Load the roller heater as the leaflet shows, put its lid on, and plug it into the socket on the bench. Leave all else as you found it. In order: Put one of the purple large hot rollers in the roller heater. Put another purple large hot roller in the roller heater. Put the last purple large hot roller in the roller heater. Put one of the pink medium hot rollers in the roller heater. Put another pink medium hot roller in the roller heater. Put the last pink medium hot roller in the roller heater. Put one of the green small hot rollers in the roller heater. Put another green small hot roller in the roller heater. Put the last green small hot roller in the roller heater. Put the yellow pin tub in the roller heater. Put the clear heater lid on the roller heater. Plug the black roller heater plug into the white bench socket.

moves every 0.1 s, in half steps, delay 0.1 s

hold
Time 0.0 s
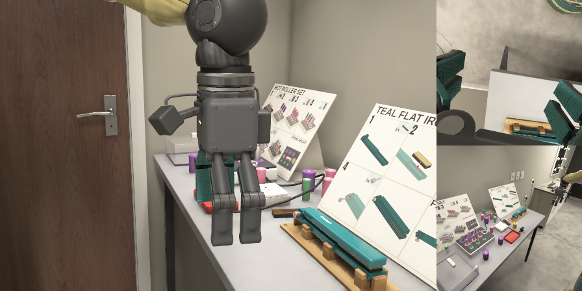C513 R500548359500600500481500598112e400452415

Re495494487
Re488486466
Re483480453
Re484482457
hold
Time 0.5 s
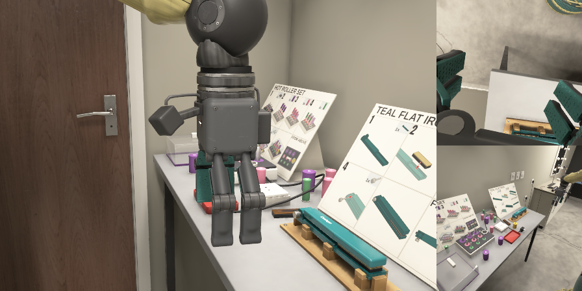C513 R500548359500600500481500598112e398450409

hold
hold
B500500503
B500500509
B500500518
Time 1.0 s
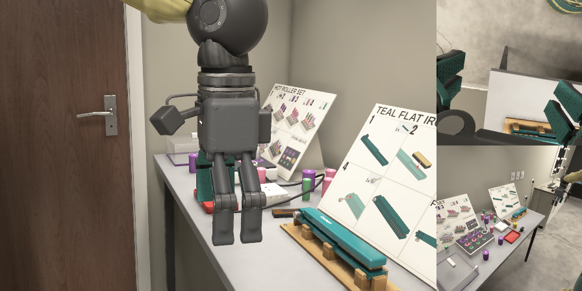C513 R500548360500600500481500598112e397449406

B500500526
R500498504 B500500534
B500500542
B500500550
R501500502 B500500556
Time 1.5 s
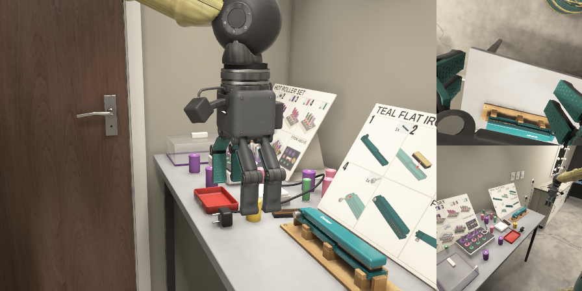C513 R507548382500600500469500595112e399449414

R501500502 B500500563
B500500568
R499500503 B500500572
B500500576
B500500580
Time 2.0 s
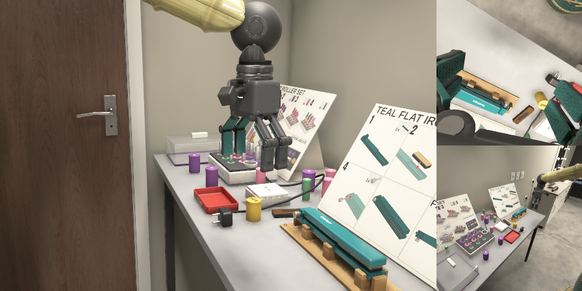C513 R513548428500600500446500584112e400449431

B500500581
B500500583
R498498501 B500500583
B500500583
B500500581
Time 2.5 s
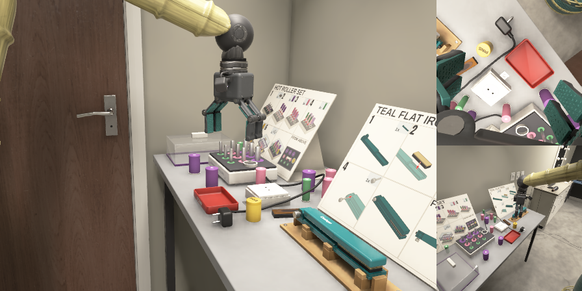C513 R504548484500600500423500564112e396449452

B500500579
B500500575
B500500571
B500500566
B500500561
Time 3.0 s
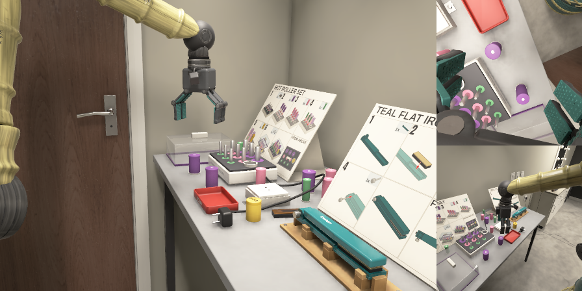C513 R481548531500600499408500539112e386449470

R501500497 B500500554
B500500547
B500500540
B500500533
B500500525
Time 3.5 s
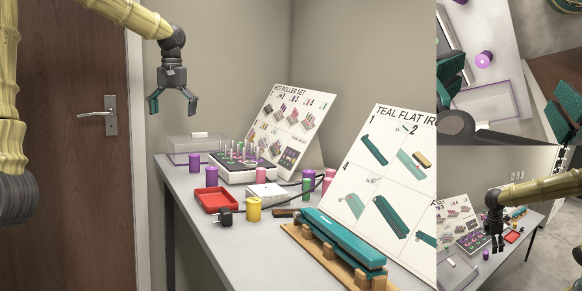C513 R460548557500600499402500522112e377449480

R501500497 B500500516
R503500497
hold
hold
hold
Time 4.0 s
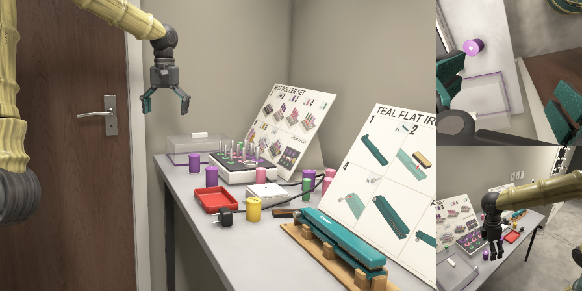C513 R456548562500600500402500518112e375449482

R506508500500498500495
R518518497500494500482
R534536494500490500500
R549552493500486500481
R559562491500484500500
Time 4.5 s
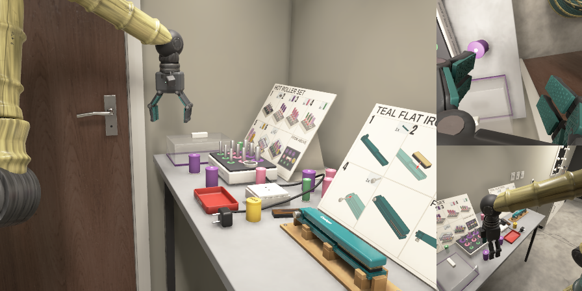C513 R461554561500600500401500513091e380449483

R561566490500484500481
R557562491502482499500e566510518
R552556494502484499493e560512519
R539542495499488498500e546510511
R524524496e528506506
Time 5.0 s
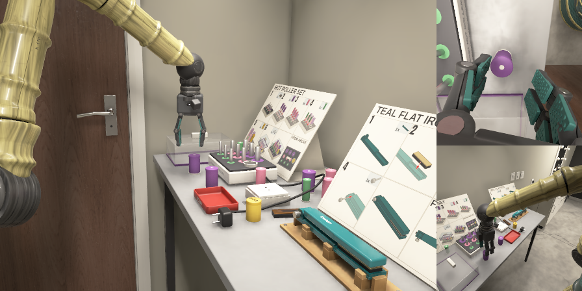C513 R475569559499600500400499499059e399451488

R510508498502498499500e510502502
hold
R497500499
R498500501499500498500
hold
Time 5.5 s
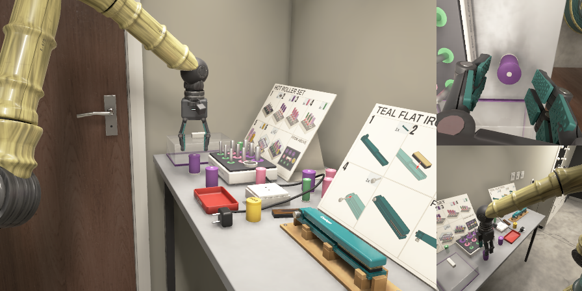C513 R478572558499600500400499496060e402452489

R500500500
R500508500
R500518500
R499528503
R498534501498498501500
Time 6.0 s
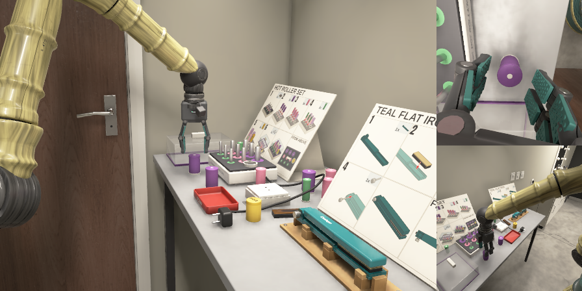C513 R479575558500600500400500496060e403452490

R498530501
R500524500500500500500
hold
R499502498
hold
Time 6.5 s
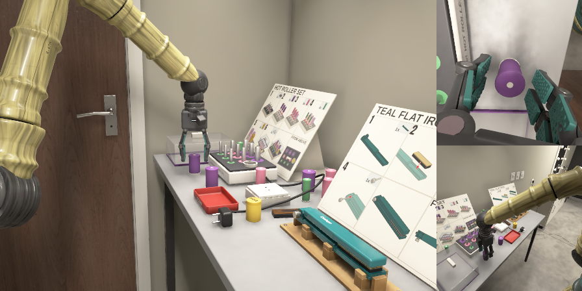C513 R479581558500600499400500495060e405454493

R498500501500500500460
R498500501500500500460
R500498500500500500460
R500498500500500500460
R500500500500500500490
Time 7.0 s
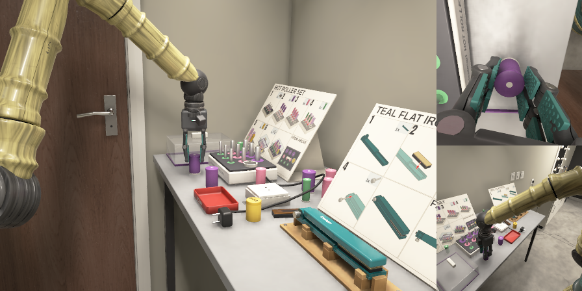C513 R478581558500600499400500495035e405454493

R500500500500500500490
R500498500500500500490
hold
hold
R497500499
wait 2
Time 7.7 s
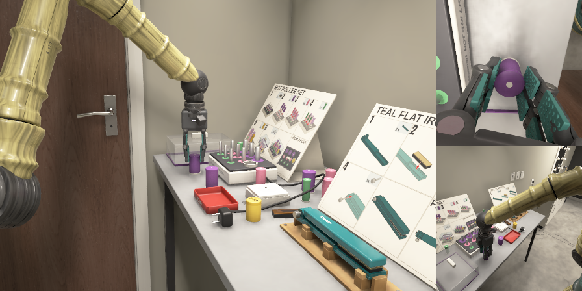C513 R478581558500600499400500495034e405454493

hold
R500484500
R500466500
R500440500
R501420502
R514408507500498500500e484488476
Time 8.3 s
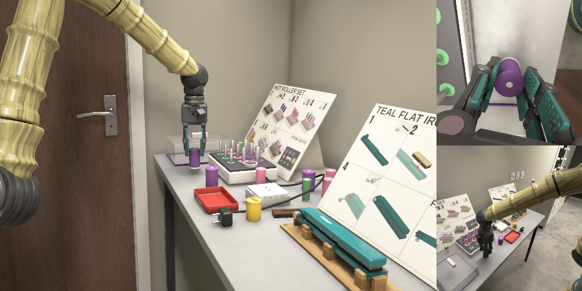C513 R479574558500600499400500495034e403452490

R530412516500494500500
R557436528500490500500
R578462537500486500500
R589482543500484500500
R590490545500484500500
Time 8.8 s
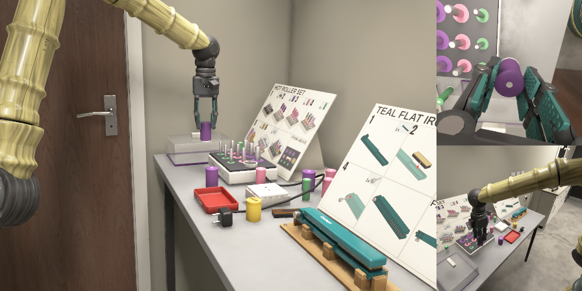C513 R490555564500600499401500488034e409452487

R590490545500484500500e576538536
R589490543501484497500
R587494542501486497500
R578496537502486499500
R551510524
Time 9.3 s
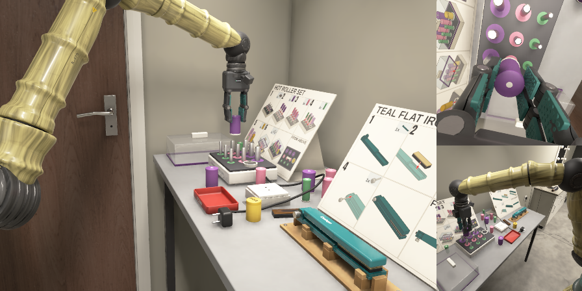C513 R514552576500600499404499474034e430463496

R524520512502496499500
R503514503
R498502501499500498500
hold
R498500501
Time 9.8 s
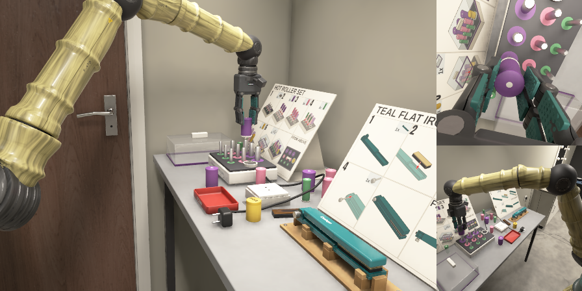C513 R521554580500600499405500470034e437467499

hold
hold
hold
R496498500
hold
hold
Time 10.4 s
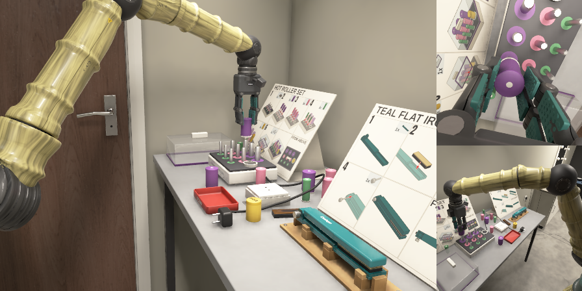C513 R521555580500600499405500470034e437467499

hold
R500498500
R500500500
R500506500
R501512502
R499516503
R498520501
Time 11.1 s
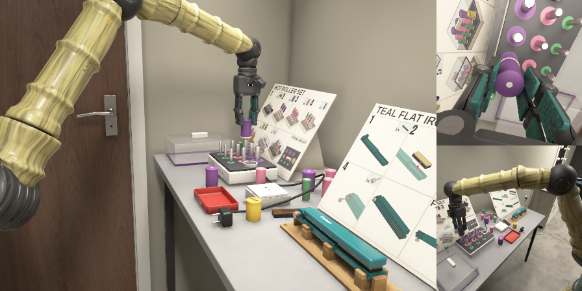C513 R521556580500600499405500470034e437468500

R497526499
R500532500
R500540500
R500540500
R500532500
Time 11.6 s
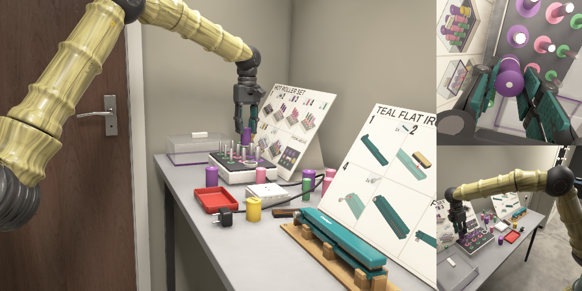C513 R521563580500600499405499470034e438469501

R499518498
R500508500
hold
R498502501
hold
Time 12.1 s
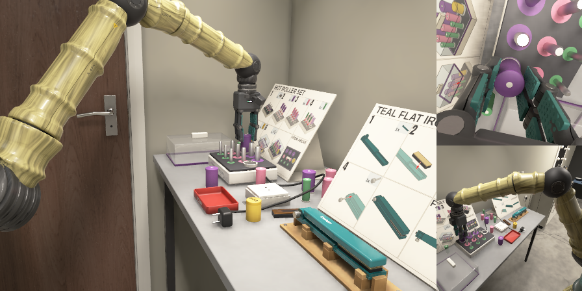C513 R521569580500600499405499470034e439471502

R498502501498500501511
hold
R500502500500500500500
R499498498
hold
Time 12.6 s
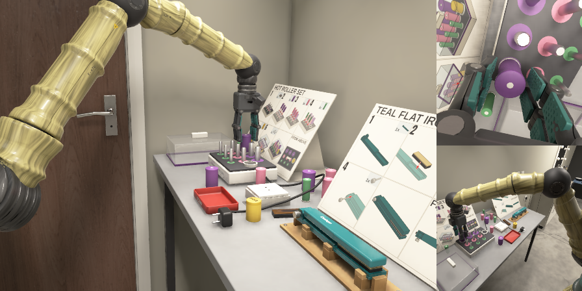C513 R521569580500600498405499470045e439471502

hold
hold
R500482500e492496501
R498462496e488490496
R488440481500506500500
R477432460500516500504
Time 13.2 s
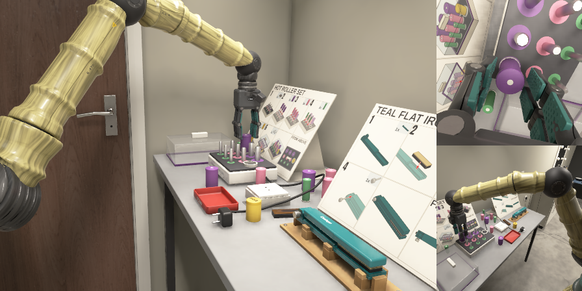C513 R521566580500600498405499470045e438470502

R465450432500526500500
R455478413500534500506
R452498405500538500500e429454458
R452508405500538500503
R451520408498536501500
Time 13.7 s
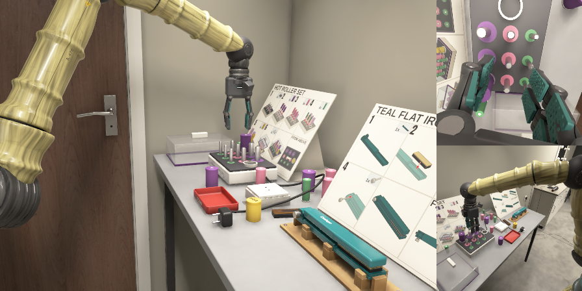C513 R512556561500600499400500495051e424457490

R452530405498536501500
R455538406498536501500
R453542409497536499505e444482486
R456544414499534498500e449488493
R461542423500530500500e458492493
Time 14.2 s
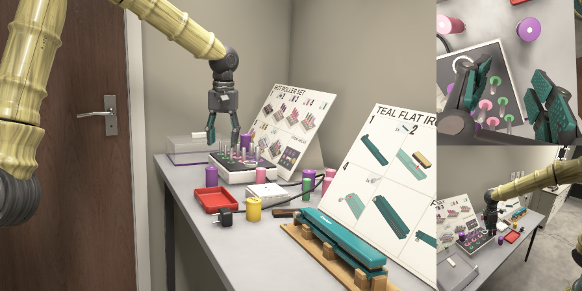C513 R500565536500600500404500529060e408450482

R472532442498522501500
R483520464498514501500e476502514
R490508487498506501500
R495502498
hold
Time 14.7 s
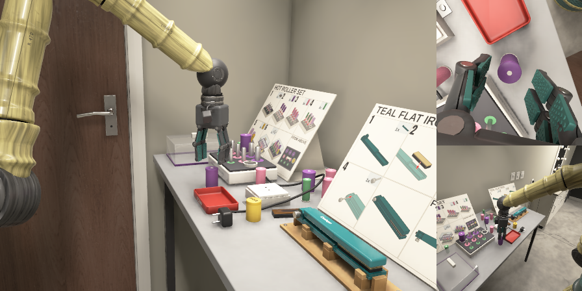C513 R493572522500600500411500546059e400449482

hold
R500500500
hold
hold
R500500500
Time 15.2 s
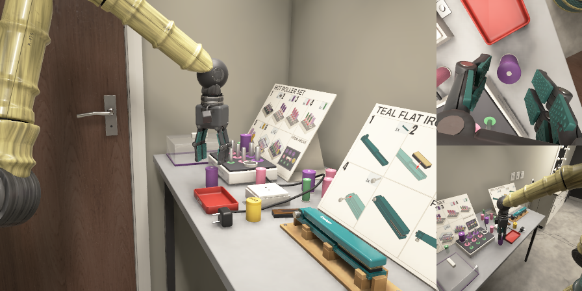C513 R493572522500600499411500545059e401449483

hold
R500500500
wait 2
R500508500
R500520500
R500530500500502500500
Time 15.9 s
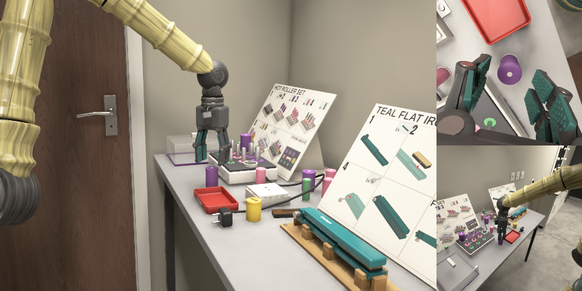C513 R493573522500600499411500545059e401449483

R498534501
R498530501
R500522500
R499512498
hold
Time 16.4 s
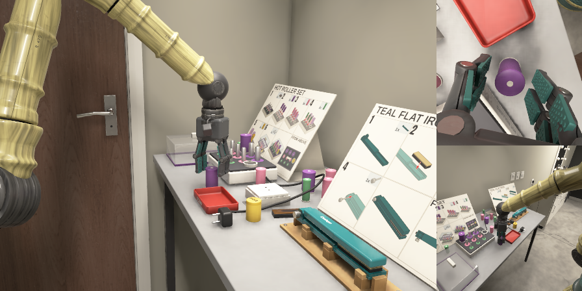C513 R493581522500600499411500546059e405451485

hold
R500498500502500499460
R500500500502500499460
R498500501500500500460
R498500501500500500465
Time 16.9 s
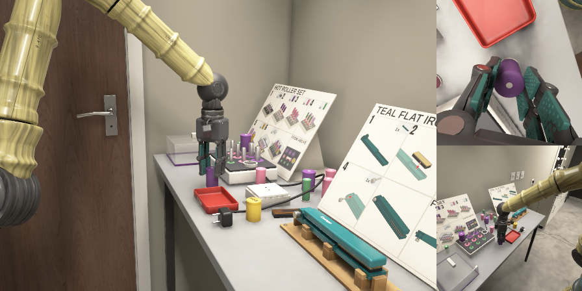C513 R493581522500600500411500546034e406450485

hold
hold
hold
hold
R500482500
